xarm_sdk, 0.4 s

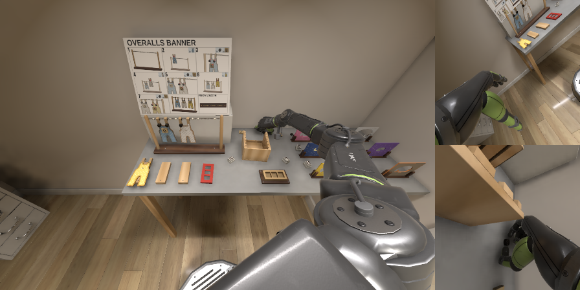R 556 -629 -1, 22 -37 -90, 86 51 0, 13, tips 18 27 106, 18 67 107, 6 43 74, -10 40 66, -22 39 60. L 328 482 240, 0 -1 -100, -81 58 -1, 96, tips 15 12 123, 21 -106 124, 4 -106 125, -13 -107 122, -28 -104 102. Base. Head -30 44. Camera 93 -41 562, 63 -36 -69, -49 -87 0
right.set_servo_cartesian([555.8, -629.3, -1.2, -179.9, 25.8, 120.6])
right.set_gripper_position(118)
right.move_thumb(17.6, 26.7, 106.2)
right.move_index(17.7, 66.6, 107.4)
right.move_middle(6.0, 43.4, 74.0)
right.move_ring(-10.2, 40.4, 65.7)
right.move_little(-21.6, 39.3, 59.6)
left.set_servo_cartesian([327.7, 482.1, 239.6, -179.5, -0.3, -125.7])
left.set_gripper_position(850)
left.move_thumb(15.0, 12.0, 123.1)
left.move_index(21.1, -105.6, 124.2)
left.move_middle(4.0, -106.2, 125.3)
left.move_ring(-12.5, -106.9, 121.5)
left.move_little(-28.1, -104.4, 102.2)
base.move(0.0, 0.0, 0.0)
head.move(-29.6, 44.0)

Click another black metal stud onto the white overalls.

right.set_servo_cartesian([554.2, -627.6, -1.1, -179.7, 25.7, 120.7])
right.set_gripper_position(107)
right.move_thumb(17.6, 29.2, 106.1)
right.move_index(16.9, 65.4, 108.1)
right.move_middle(6.0, 43.4, 74.2)
right.move_ring(-10.2, 40.4, 65.4)
right.move_little(-21.4, 39.1, 59.6)
left.set_servo_cartesian([327.6, 482.3, 239.4, -179.5, -0.3, -125.7])
base.move(0.2, -0.1, 0.0)
